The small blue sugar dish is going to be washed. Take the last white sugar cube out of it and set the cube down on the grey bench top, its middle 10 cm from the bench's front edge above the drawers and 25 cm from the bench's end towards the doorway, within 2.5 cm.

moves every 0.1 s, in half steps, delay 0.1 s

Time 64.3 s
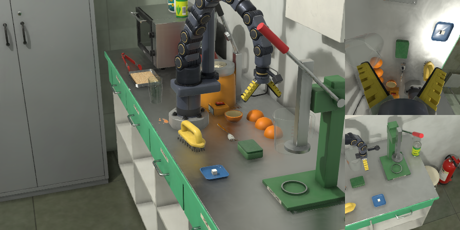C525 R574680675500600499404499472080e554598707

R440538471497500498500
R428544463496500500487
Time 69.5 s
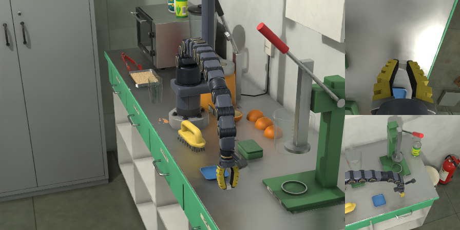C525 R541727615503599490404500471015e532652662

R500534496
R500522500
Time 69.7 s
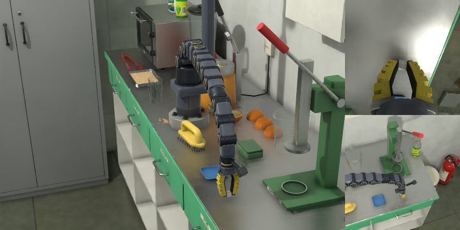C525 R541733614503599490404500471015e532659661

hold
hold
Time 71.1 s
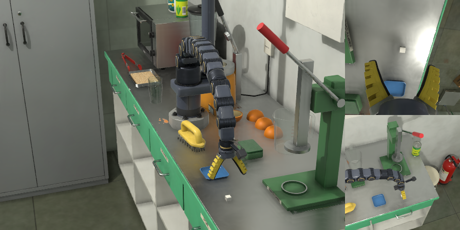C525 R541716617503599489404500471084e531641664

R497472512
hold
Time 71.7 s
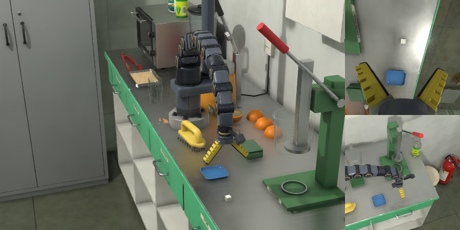C525 R540708620503599490404500471088e530633667

hold
hold
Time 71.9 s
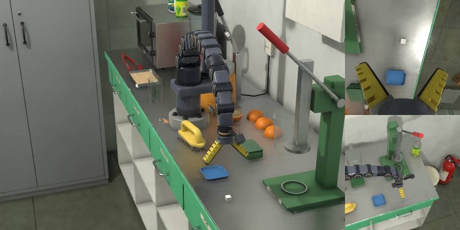C525 R540708620503599490404500471088e530633667

hold
hold
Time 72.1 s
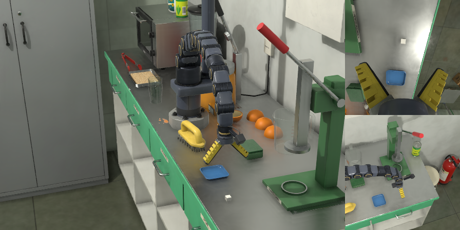C525 R540708620503599490404500471088e530633667

hold
hold
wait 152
done
